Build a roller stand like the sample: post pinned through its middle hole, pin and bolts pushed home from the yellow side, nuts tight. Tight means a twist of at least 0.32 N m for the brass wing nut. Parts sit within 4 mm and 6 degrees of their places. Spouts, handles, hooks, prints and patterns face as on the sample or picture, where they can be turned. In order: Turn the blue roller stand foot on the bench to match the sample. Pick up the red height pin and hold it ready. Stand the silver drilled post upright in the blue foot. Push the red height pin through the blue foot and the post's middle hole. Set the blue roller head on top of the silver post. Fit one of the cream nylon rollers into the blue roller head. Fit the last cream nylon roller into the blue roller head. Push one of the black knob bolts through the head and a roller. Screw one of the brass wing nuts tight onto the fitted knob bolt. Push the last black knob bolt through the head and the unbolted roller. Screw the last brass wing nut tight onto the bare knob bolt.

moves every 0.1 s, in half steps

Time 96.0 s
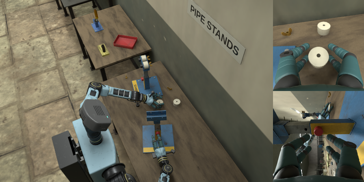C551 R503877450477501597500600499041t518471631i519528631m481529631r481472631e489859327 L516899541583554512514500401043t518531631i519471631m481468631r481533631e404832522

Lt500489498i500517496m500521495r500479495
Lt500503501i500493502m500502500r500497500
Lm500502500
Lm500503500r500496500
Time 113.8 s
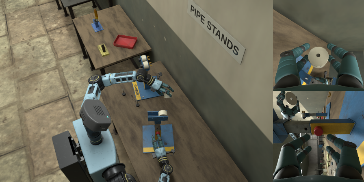C551 R503877450477501597500600499041t518471631i519528631m481529631r481472631e489859327 L527836511577557472540423451043t518529631i519470631m481468631r481532631e410819527

L437402408437496533500
L436408404441496536500m500516497
L431416400447496543500r500485497
L429428395454496547500m500517496
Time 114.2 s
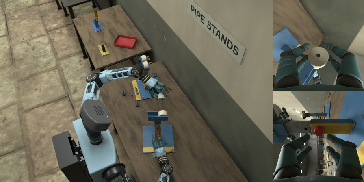C551 R503877450477501597500600499041t518471631i519528631m481529631r481472631e489859327 L516821496566559455558421481043t518529631i519470631m481468631r481532631e408814528

L426446389463494553500
L425466387471492553500m500518496r500484497
L433498400481490548500
L447524420489490538500m500519496
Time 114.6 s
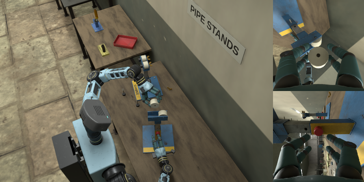C551 R503877450477501597500600499041t518471631i519528631m481529631r481472631e489859327 L504815477550568446579439498043t518529631i519470631m481468631r481532631e411811528

L465538448495494526500r500483496
L482538473
L493526489m500520495r500482496
hold
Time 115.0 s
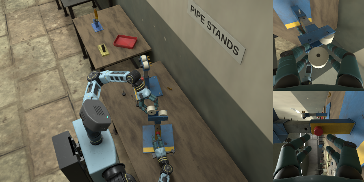C551 R503877450477501597500600499041t518471631i519528631m481529631r481472631e489859327 L500821471544572446586448501043t518529631i519470631m481468631r481532631e411812528

Lm500521495
Lr500481496
hold
L499500497i500497501m500522495
L499502497m500522494
